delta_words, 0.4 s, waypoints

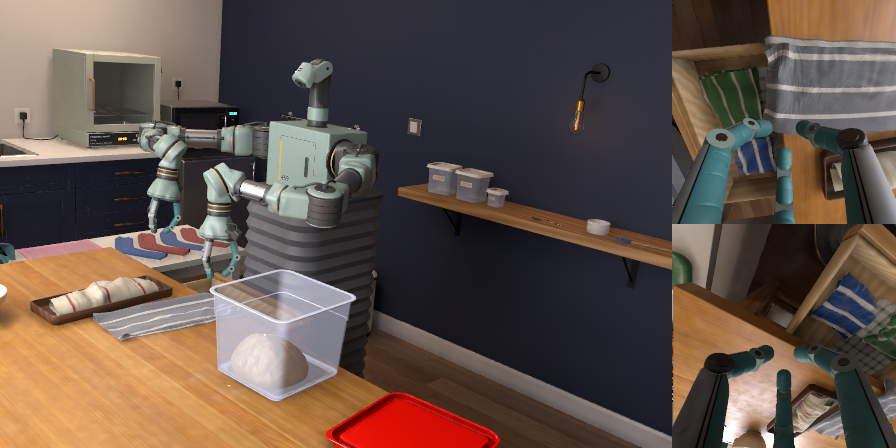R -482 571 1958, -11 99 -13, 71 -1 -70, 27, tips 0 -22 147, 19 11 146, -18 10 146. L -264 596 1686, 0 100 -9, -34 -9 -94, 32, tips 0 24 146, 21 -12 146, -21 -12 147. Base. Camera 1579, 2 25 97, 100 -9 0

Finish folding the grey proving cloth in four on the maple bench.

R right 0 close 1t500501500i500500500m500500500 L left 61 down 15 near 95 tipaway 4 ccw 29 tipleft 3 open 1t500500500i500500500m501500500 B500500500
